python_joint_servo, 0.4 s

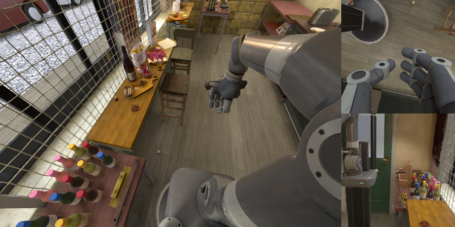R joints 7 -6 8 117 -22 81 -35, 441 9 1194, 0 0 -100, 98 22 0, 11, tips 0 -18 176, 30 16 178, 0 16 178, -30 16 178. Torso joints 803. Base. Camera 13 170 1664, 59 11 -80, 18 -98 0
arm.servo_j([0.115, -0.101, 0.132, 2.044, -0.393, 1.416, -0.615])
arm.gripper.move(0.011)
arm.move_thumb(0.000, -0.018, 0.176)
arm.move_index(0.030, 0.016, 0.178)
arm.move_middle(0.000, 0.016, 0.178)
arm.move_ring(-0.030, 0.016, 0.178)
torso.move(0.803)
base.move(0.000, 0.000, 0.000)

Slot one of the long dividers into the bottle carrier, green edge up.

arm.servo_j([0.115, -0.111, 0.133, 2.052, -0.393, 1.416, -0.615])
arm.move_thumb(0.000, -0.019, 0.175)
base.move(-0.021, 0.000, -0.006)
